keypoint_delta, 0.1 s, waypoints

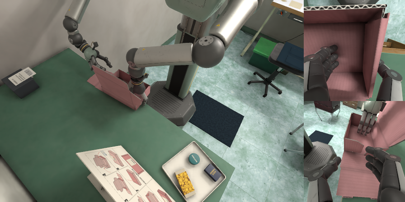R -228 734 698, 73 46 -51, -40 -32 -86, 61, tips 0 -43 145, 23 35 146, 0 36 147, -23 36 147. L -32 776 520, 0 100 0, 79 0 -61, 80, tips 0 49 145, 23 -48 147, 0 -48 147, -23 -48 147. Base. Camera 1577, 6 84 54, 100 -7 0

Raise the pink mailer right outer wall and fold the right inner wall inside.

R496489531474517482506505514t500508500i500488500m500488500r500488500 L500505503496497493511502497t500501500i500499501m500501501r500498500 B501500500
